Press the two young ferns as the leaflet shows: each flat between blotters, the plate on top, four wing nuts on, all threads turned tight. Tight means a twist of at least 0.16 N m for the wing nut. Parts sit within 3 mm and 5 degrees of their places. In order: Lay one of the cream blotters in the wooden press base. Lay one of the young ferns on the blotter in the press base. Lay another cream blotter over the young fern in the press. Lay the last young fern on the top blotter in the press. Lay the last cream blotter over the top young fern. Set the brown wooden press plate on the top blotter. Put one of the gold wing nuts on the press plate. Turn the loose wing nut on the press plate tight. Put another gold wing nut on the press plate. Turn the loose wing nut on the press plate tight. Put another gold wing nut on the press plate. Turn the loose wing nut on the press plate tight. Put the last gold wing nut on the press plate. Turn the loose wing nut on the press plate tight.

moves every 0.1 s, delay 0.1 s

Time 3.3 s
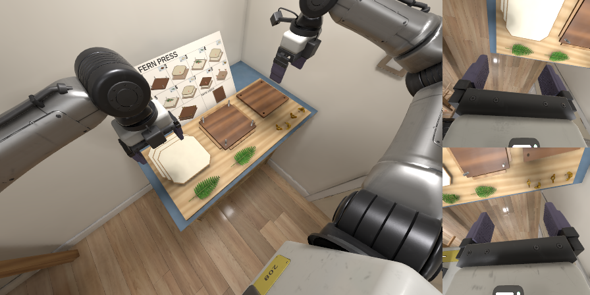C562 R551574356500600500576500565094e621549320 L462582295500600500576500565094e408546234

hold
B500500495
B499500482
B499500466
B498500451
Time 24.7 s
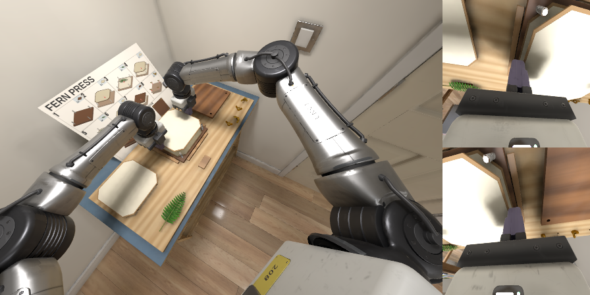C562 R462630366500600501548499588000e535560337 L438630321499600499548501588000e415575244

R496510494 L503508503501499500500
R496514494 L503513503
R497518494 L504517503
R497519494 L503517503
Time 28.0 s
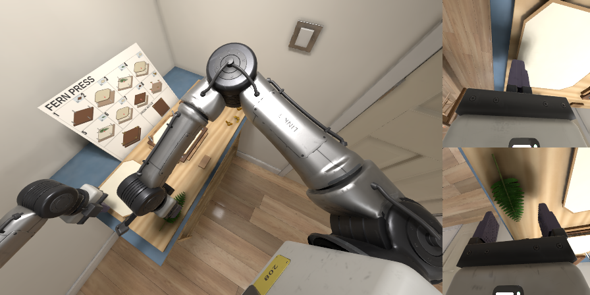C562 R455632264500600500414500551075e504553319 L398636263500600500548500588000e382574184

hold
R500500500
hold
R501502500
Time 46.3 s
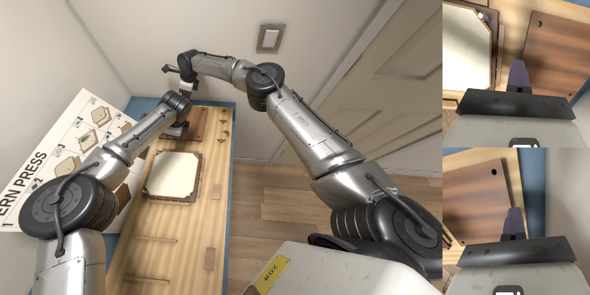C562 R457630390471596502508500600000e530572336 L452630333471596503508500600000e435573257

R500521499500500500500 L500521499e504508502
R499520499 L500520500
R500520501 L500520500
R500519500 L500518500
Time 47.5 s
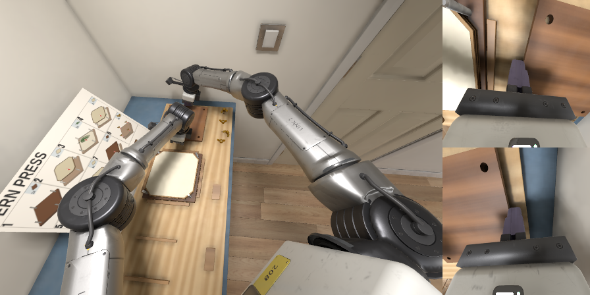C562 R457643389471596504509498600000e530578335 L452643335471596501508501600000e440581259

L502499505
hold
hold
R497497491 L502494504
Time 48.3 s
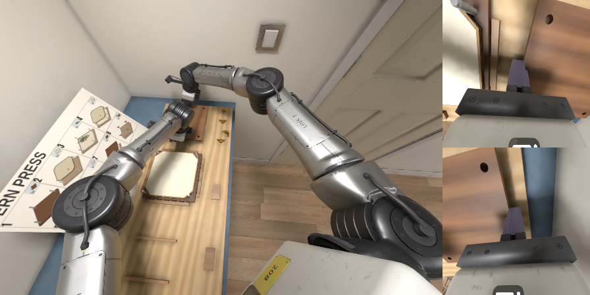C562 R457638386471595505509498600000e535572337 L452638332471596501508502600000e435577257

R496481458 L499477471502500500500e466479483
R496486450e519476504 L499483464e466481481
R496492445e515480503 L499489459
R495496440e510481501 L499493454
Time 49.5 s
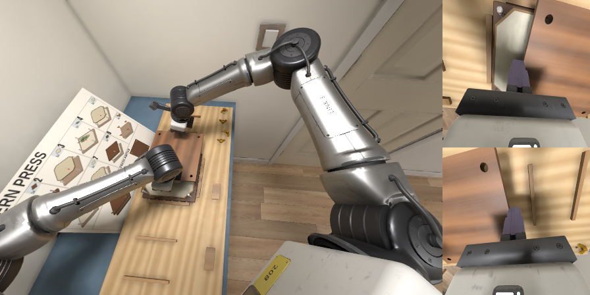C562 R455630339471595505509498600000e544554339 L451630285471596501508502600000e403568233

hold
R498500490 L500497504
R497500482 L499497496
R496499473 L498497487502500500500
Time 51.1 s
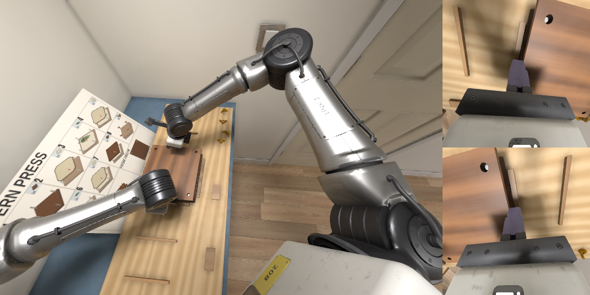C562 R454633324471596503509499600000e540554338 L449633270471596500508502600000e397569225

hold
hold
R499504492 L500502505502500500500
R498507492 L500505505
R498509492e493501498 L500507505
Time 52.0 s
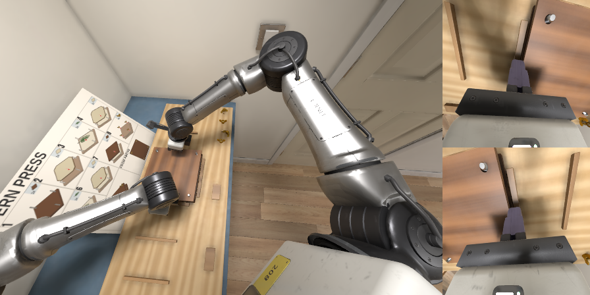C562 R453638323471596503509499600000e538556337 L449638269471596500507503600000e397572225

hold
hold
hold
R500500499 L500499499
R501499504 L499498494
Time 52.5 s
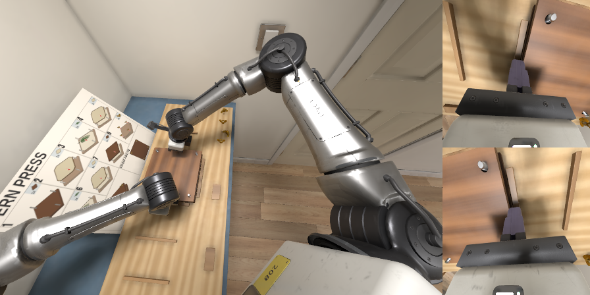C562 R453638323471596503508499600000e538556338 L449638269471596500507502600000e397572225

R502493506 L499493493
R504487504500500499517 L498487494501500500540
R512483504500500498500 L494484491500500498500
R522483507500500496500 L489485485500500495500
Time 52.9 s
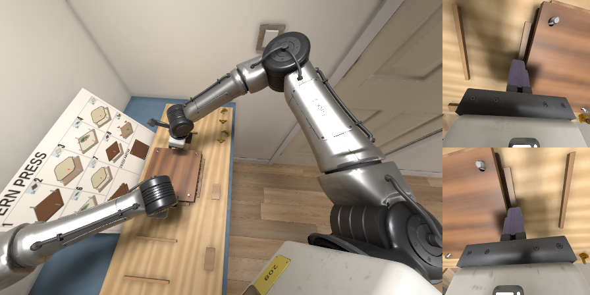C562 R455634325472596502508500600000e542554338 L448634267471596502508500600000e395569221

R534488510500500493500e525486503 L484488477499500492500e481491464
R544495512499500490500e529488503 L481491472499500491500
R549501513499500490500 L479493469499500490500
R551506514499500490500e538506505 L479494468499500490500
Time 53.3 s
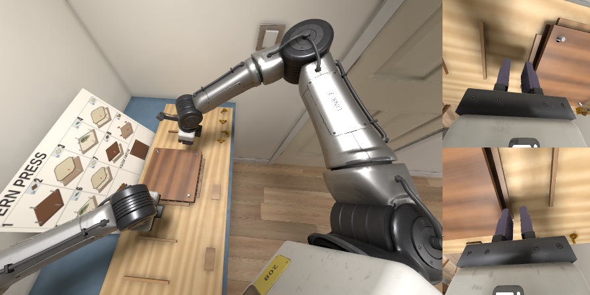C562 R471630330482598501508500600017e554550340 L441629257482598501508500600033e386567203

R552510514499500489500e537511504 L479493468499500490500
R550512514499500489500e533509502 L479493470500500490500
R539509511500500492500e527507501 L483495477500500492500
R526506508500501494500e518506500 L489497484499500495500
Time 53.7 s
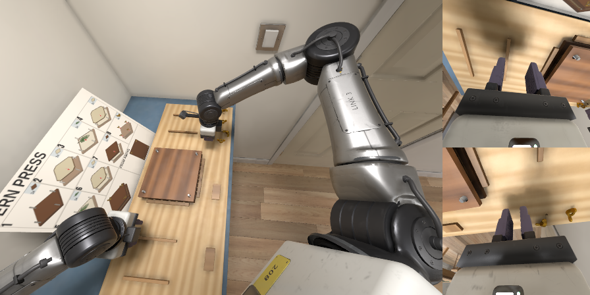C562 R492634335496600500508500600017e569553341 L432626243497600501508499600040e381566180

R513503504e508505500 L495499493
Re502503500
hold
R500501500 L500501500500500500500
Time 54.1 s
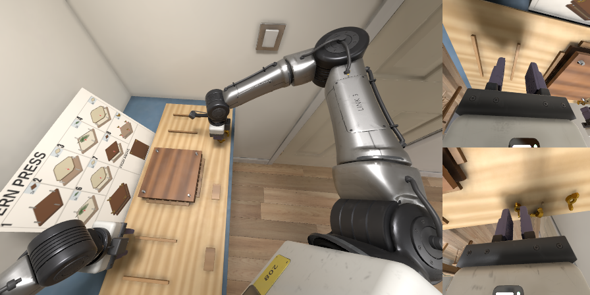C562 R497635337500600500508500600017e571554341 L431625241500600500508500600040e381566177

L500500500
hold
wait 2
R500501500
hold
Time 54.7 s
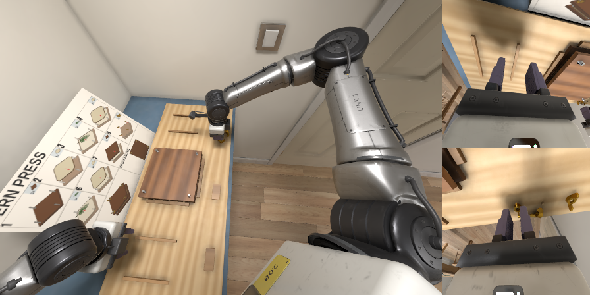C562 R497635337500600500509500600017e571554341 L430625241500600500508500600040e381566177

hold
hold
R501506500
R501512500500499500500
R501516500
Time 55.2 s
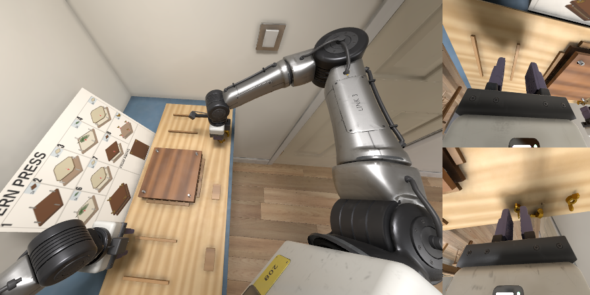C562 R497637337500600500508500600017e571556341 L430625241500600500508500600040e381566177

R501515500
R501512500
R501508500
R500504500
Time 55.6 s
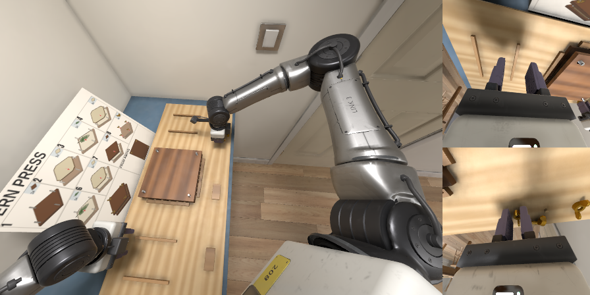C562 R497643337500600500508500600017e570559341 L430625241500600500508500600040e381566177

hold
hold
R500500500500500500483
hold
hold
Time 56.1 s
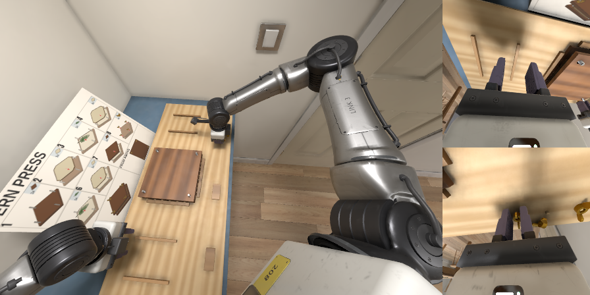C562 R497643336500600500508500600016e570559341 L430625241500600500508500600040e381566177

hold
hold
hold
hold
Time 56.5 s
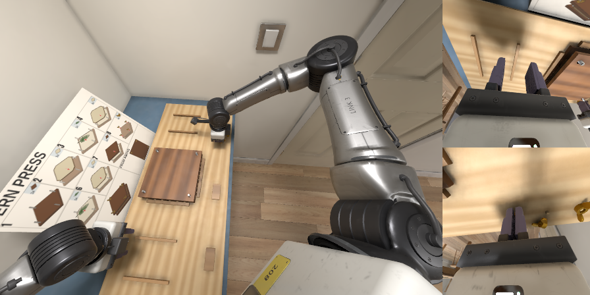C562 R497643336500600500508500600003e570559341 L430625241500600500508500600040e381566177

hold
R500492500
R498484500
R491479498 L500500500
R482478495
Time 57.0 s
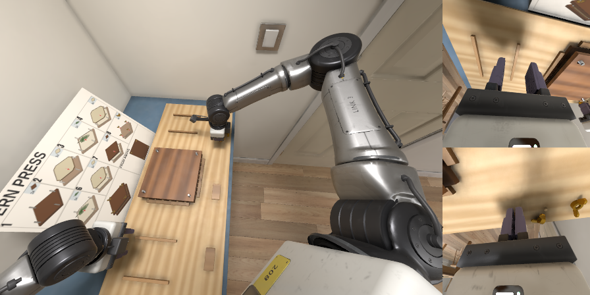C562 R496637336500600500508500600003e570556341 L431625241500600500508500600040e381566177

R468481491e471488499
R457485489e459489498
R450488487e452493496
R447490485e451498494
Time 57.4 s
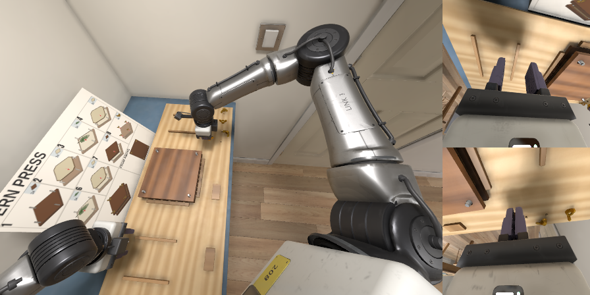C562 R479631332500600500508500600003e554553340 L430625241500600500508500600040e381566177

R446491484e450500491
R445491485e448499487
R446492486
R445492485
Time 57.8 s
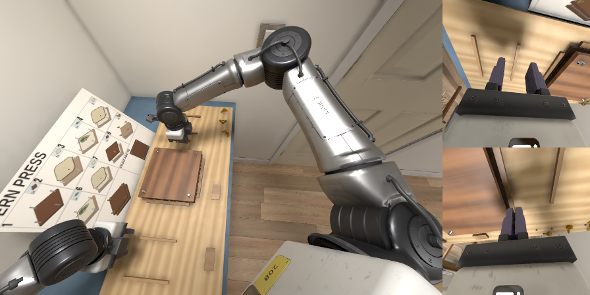C562 R456627325500600500508500600003e532553335 L430626241500600500508500600040e381566177

R445493485
R448493485e452505476
R460494489
R473496493
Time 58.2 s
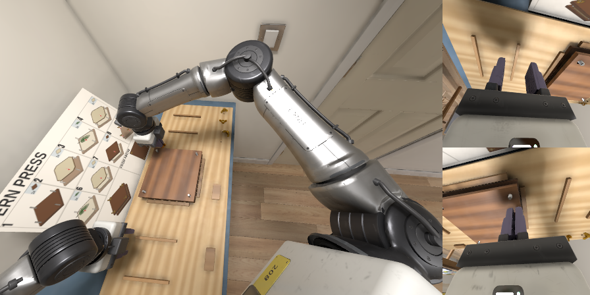C562 R435624319500600500508500600003e513555326 L430626241500600500508500600040e381566177

R487499497
hold
hold
hold
R501506501
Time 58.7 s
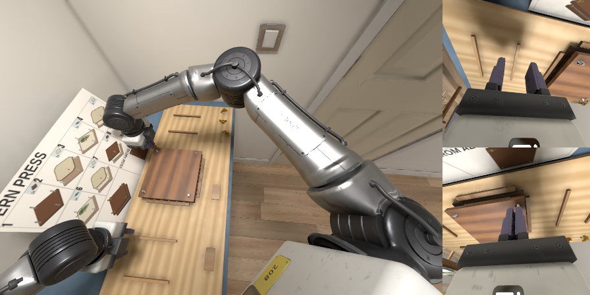C562 R431624318500600500508500600003e510556324 L430626241500600500508500600040e381567177

R501511502
R501513501
R500510500500501500500
R499508500
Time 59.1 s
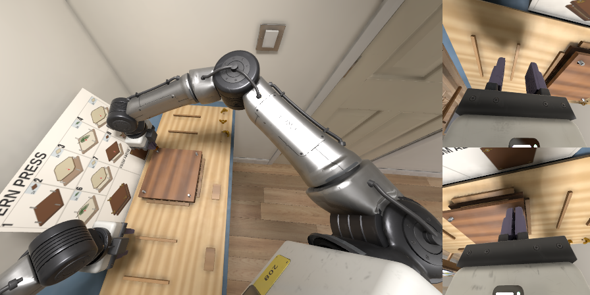C562 R432628319500600500508500600003e510559324 L430626241500600500508500600040e381566177

R499506500
R500505500
R500505500
R500504501
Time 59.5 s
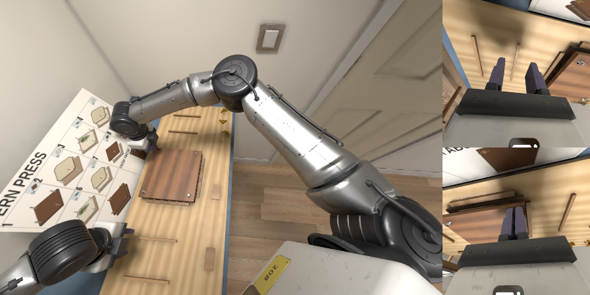C562 R431631319500600500509500600003e509561324 L430626241500600500508500600040e381566177

hold
hold
R500500500
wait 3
R500500500500500500540
R500500500500500500540
R500500500500500500540
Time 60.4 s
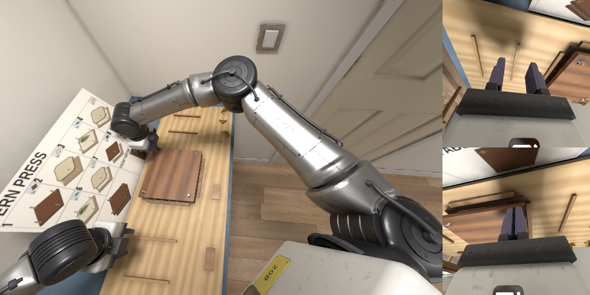C562 R431631319500600500509500600003e509561324 L430626241500600500508500600040e381566177

R500500500500500500540
R500500500500500500537
hold
hold
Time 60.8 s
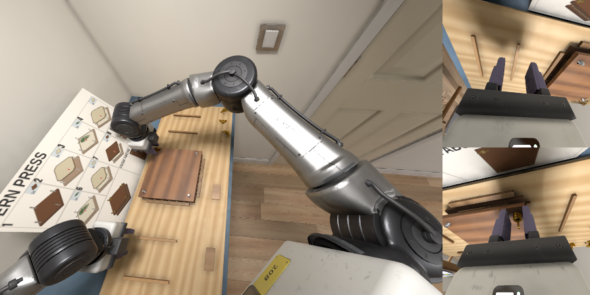C562 R431631319500600500509500600034e509561324 L430626241500600500508500600040e381566177

hold
hold
hold
R497501502
R489505507
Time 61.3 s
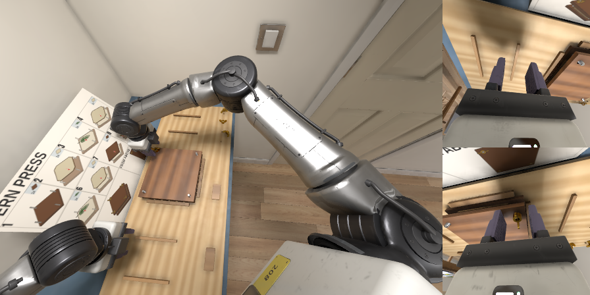C562 R431631319500600500509500600044e509561324 L430626241500600500508500600040e381566177

R484507513
R488505516
R495501518
R503500519
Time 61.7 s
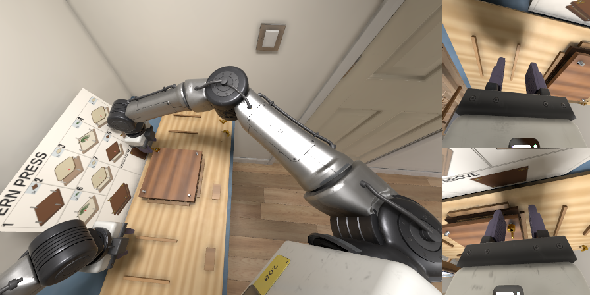C562 R426633325500600499509501600045e505565321 L430626241500600500508500600040e381566177

R511500517
R522500511e521492515
R532500505e530488520
R537500498e532487520
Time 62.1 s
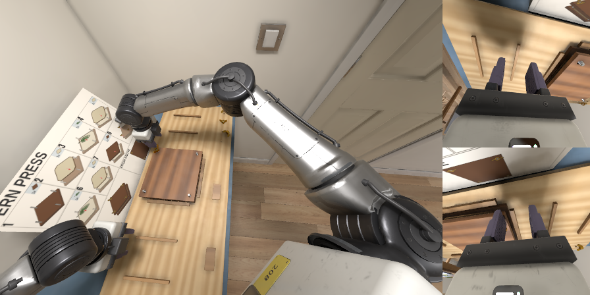C562 R434633330500600500509500600044e513563326 L430625241500600500508500600040e381566177

R534501492
R520501485
R506500481
R497499480
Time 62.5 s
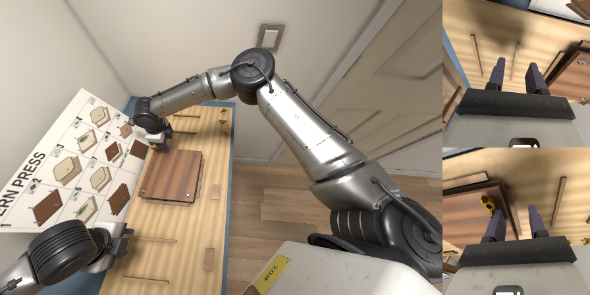C562 R443633325500600500509500600043e520560331 L430625241500600500508500600040e381566177

R490500482
R478501488
R468500496
R463500503e469509480
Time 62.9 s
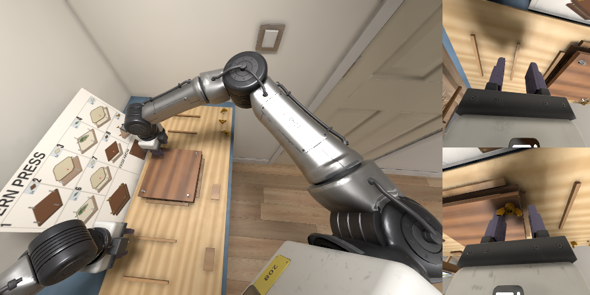C562 R435633320500600500509500600044e512562326 L431626241500600500508500600040e381566177

R468500509e473509481
R482500514e483507488
R495500518
R503500520
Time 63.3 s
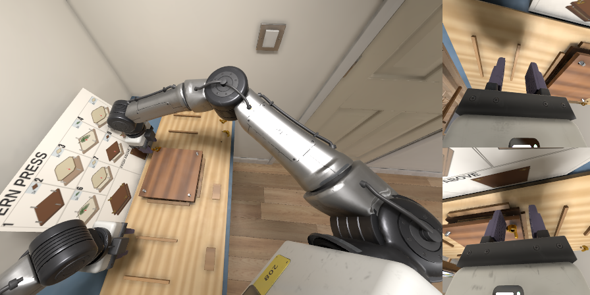C562 R426634325500600499509501600044e505565321 L430626241500600500508500600040e381567177

R511501518
R523500512
R533500505
R537500498e532487520
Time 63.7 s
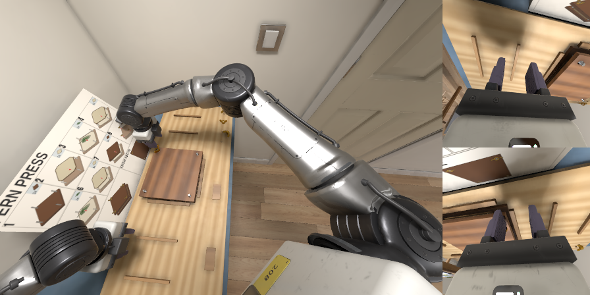C562 R434633330500600500509500600044e513564327 L430626241500600500508500600040e381567177

R533501491e527487515
R519500485
R506500482
R497500480
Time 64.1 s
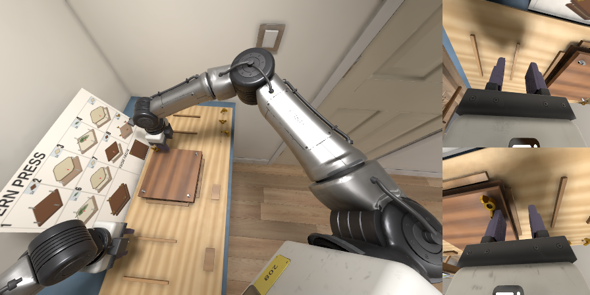C562 R443633325500600500509500600043e520560331 L430625241500600500508500600040e381566177

R490500482
R478500488
R467500496
R463500502
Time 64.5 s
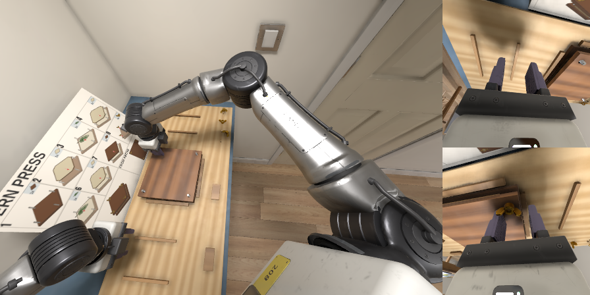C562 R433633321500600500509500600044e512562326 L431626241500600500508500600040e381566177

R468500508
R482501514
R495501518e493502495
R503500520
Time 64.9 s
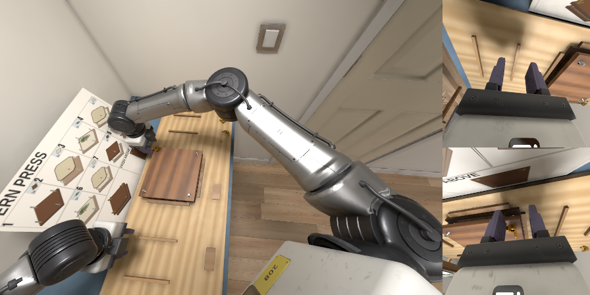C562 R426633325500600499509501600044e505565321 L430625241500600500508500600040e381566177

R511500518
R523500512
R533500505
R537500498
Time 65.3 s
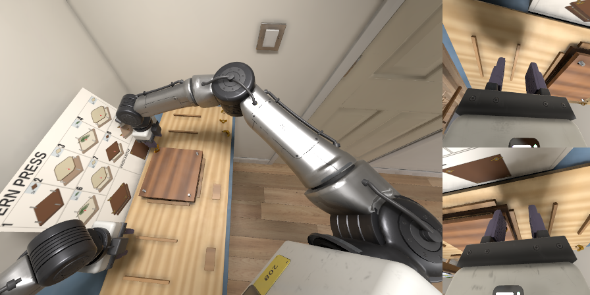C562 R434633330499600500509500600044e513563326 L430625241500600500508500600040e381566177

R534500492
R519500486
R505501482
R497500480e495496497
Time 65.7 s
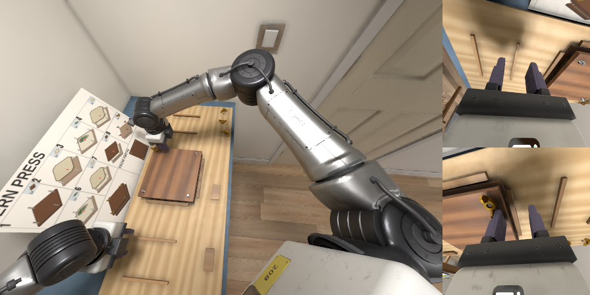C562 R443633325500600500509500600043e520561331 L430625241500600500508500600040e381566177

R496500482e493496496
R497500489e496496497
R499501497
hold
